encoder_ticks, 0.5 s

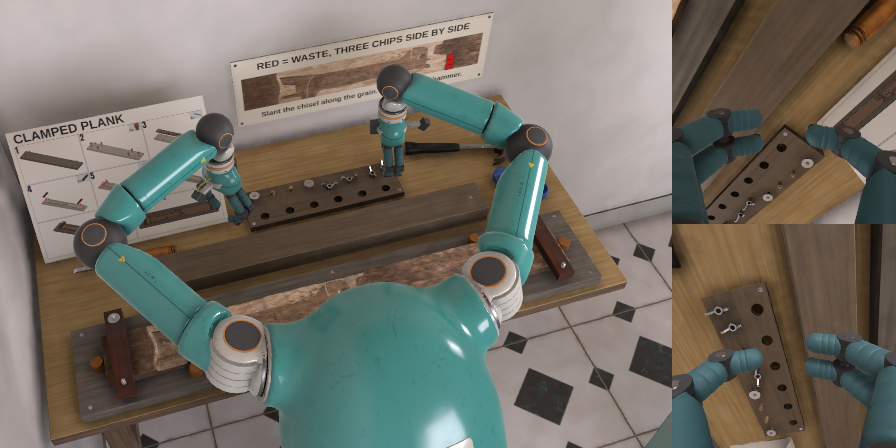R joints 117 68 -63 95 100 -104 -114, 539 -203 119, 0 -1 -100, -98 18 0, 34, tips 0 -26 130, 12 25 131, -12 25 131. L joints 118 68 -64 102 -78 102 100, 509 176 113, -1 1 -100, 80 60 0, 34, tips 0 26 129, 12 -25 130, -12 -24 130. Torso joints 332. Base. Camera -594 282 1376, 61 -19 -77, -30 -95 0
3385,2824,1333,3133,3187,867,754,34,0,-26,130,12,25,131,-12,25,131,3396,2819,1319,3212,1162,3211,3188,34,0,26,129,12,-25,130,-12,-24,130,332,0,0,2048

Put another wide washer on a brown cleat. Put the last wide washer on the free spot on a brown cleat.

3454,2573,1285,2852,3120,875,628,34,0,-26,130,12,26,131,-12,25,131,3447,2602,1278,2933,1092,3209,3151,33,0,26,129,12,-24,131,-12,-24,130,332,0,0,2048
